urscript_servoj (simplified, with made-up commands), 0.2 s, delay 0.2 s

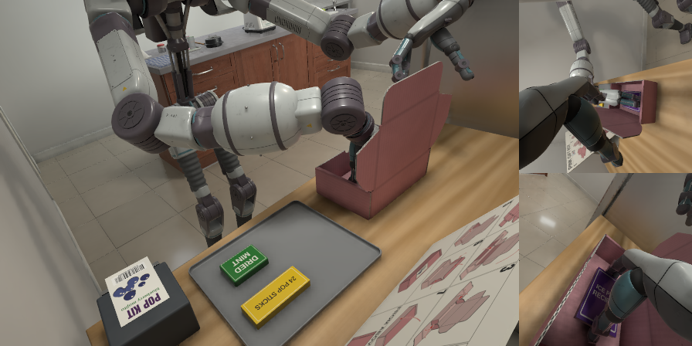R joints 65 19 -54 71 75 -68 -54, 775 29 902, 10 -1 -99, 6 100 0, 119, tips 21 -18 151, 30 126 155, 6 125 154. L joints 66 25 -22 72 87 -98 -116, 818 172 1108, 48 -39 -78, 65 76 2, 119, tips 21 14 152, 30 -127 154, 6 -130 154. Torso joints 546. Base. Camera 1120 -558 1363, -68 49 -54, 65 75 -14
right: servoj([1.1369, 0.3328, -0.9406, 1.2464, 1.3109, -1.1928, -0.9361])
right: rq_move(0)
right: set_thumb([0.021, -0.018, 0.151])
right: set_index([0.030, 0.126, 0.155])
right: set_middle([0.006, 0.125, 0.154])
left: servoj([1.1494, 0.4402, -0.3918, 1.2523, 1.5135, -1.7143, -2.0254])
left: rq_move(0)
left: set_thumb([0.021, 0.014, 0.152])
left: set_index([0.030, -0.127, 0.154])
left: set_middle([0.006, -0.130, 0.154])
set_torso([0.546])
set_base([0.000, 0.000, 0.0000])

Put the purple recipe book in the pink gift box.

right: servoj([1.1393, 0.3316, -0.9446, 1.2453, 1.3054, -1.1949, -0.9321])
right: set_thumb([0.021, -0.021, 0.149])
right: set_index([0.029, 0.129, 0.153])
right: set_middle([0.006, 0.128, 0.154])
left: servoj([1.1503, 0.4403, -0.3917, 1.2518, 1.5136, -1.7146, -2.0256])
left: set_thumb([0.022, 0.013, 0.151])
left: set_index([0.030, -0.130, 0.153])
set_base([0.000, 0.000, 0.0001])
